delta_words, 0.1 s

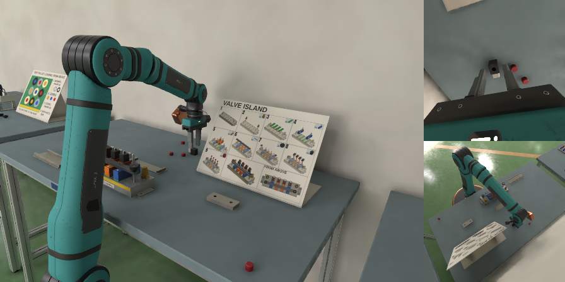R -62 419 1239, 0 100 0, -61 0 -79, 36. Camera 469, 1 31 95, 100 -4 0

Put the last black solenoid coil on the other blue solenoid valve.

R left 1 down 6 away 1
